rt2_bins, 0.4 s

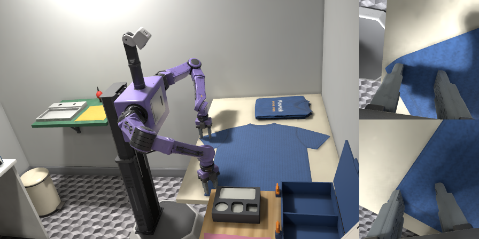R 428 -294 18, 0 0 -100, 71 70 0, 44. L 317 200 17, 0 -1 -100, 100 -1 0, 44. Base. Camera 756 -1526 1068, -29 84 -45, 96 24 -17

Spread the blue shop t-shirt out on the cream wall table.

0 128 128 126 128 128 128 135 128 128 126 128 128 128 135 128 128 128
